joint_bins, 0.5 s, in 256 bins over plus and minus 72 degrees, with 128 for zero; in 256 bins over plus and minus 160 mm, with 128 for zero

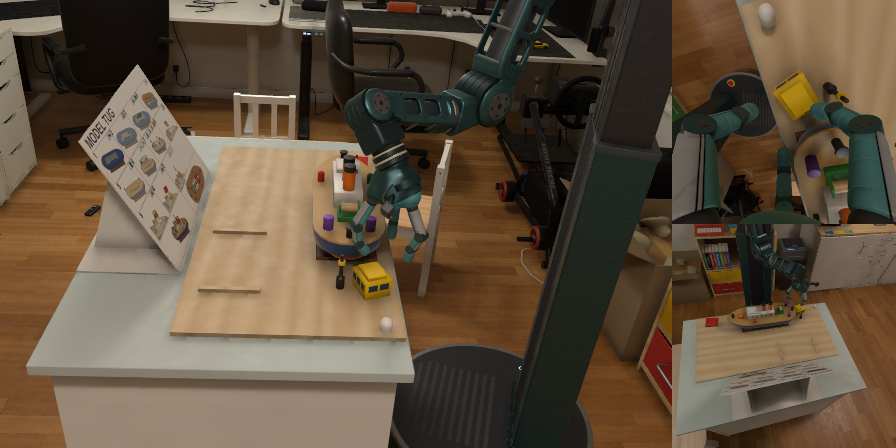R joints -49 12 89 41 -108 86, 258 309 99, 0 0 -100, 90 -43 0, 70, tips 0 -43 153, 38 22 152, -38 22 153. Torso joints 786. Base. Camera 105 1292 716, 21 -84 -51, -96 -28 6

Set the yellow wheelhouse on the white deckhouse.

126 129 121 127 132 123 120 128 128 128 128 128 128 128 128 128 128 128 128 128
